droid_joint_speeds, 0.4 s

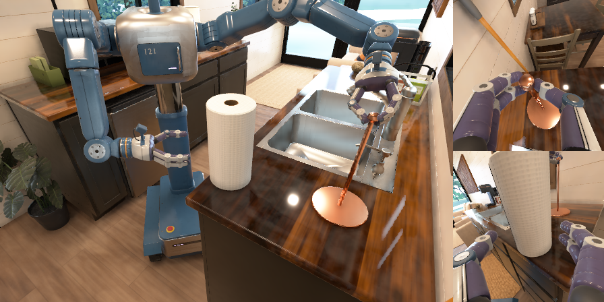R joints 112 -6 89 94 -84 -61, 551 48 149, 0 99 -10, 99 -1 -12, 103, tips 0 -61 145, 12 60 147, -12 59 147. L joints 127 40 46 36 -55 -16, 750 492 301, 72 -42 -55, -64 -71 -28, 11, tips 0 15 144, 12 -17 147, -12 -10 145. Torso joints 823. Camera 1183 53 571, -80 16 -58, 20 98 0

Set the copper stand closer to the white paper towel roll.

[0.00, 0.00, 0.00, 0.00, 0.00, 0.00, 0.18, 0.000, 0.000, 0.000, 0.000, 0.000, 0.000, 0.000, 0.000, 0.000, 0.04, -0.01, -0.02, -0.04, -0.02, 0.06, 1.00, 0.000, -0.004, 0.000, 0.000, 0.004, -0.002, 0.000, 0.005, -0.002, 0.000]
